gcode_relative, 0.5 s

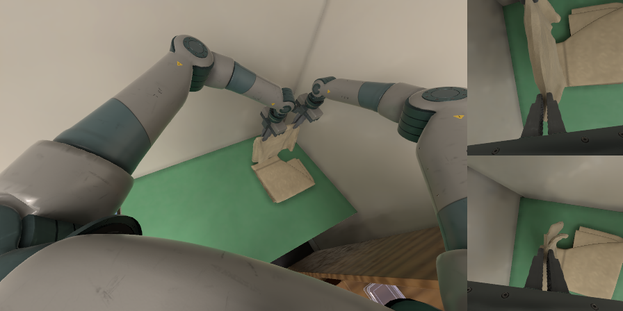R 816 -144 264, 17 15 -97, -74 -63 -23, 8. L 691 3 262, 17 15 -97, -74 -63 -22, 8. Base. Head 14 54. Camera 130 17 869, 56 14 -82, 25 -97 0

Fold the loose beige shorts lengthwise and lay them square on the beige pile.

T1 G91 G1 X-24.3 Y-18.9 Z-31.5 A0.0 B0.0 C0.0 S5.1
T2 G91 G1 X-24.5 Y-18.7 Z-31.3 A0.0 B0.0 C0.0 S8.4
